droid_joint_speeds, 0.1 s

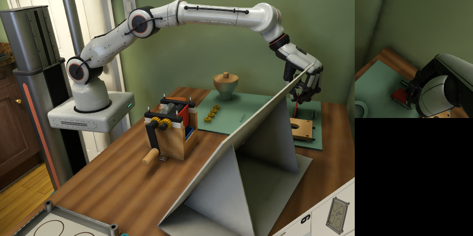R joints 3 53 42 -20 57 -8, 912 -33 74, 0 0 -100, 99 -15 0, 0, tips 21 56 176, 33 76 178, 9 76 178, -14 57 88, -30 56 80. Torso joints 409. Base. Camera 763 -973 463, -26 85 -46, 96 27 -6

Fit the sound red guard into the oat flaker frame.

[0.00, 0.02, -0.13, -0.03, 0.13, -0.05, 1.00, 0.000, 0.000, 0.000, 0.000, 0.000, 0.000, 0.000, 0.000, 0.000, 0.001, 0.010, -0.021, -0.007, 0.008, -0.010, 0.000, 0.000, 0.000, 0.00]
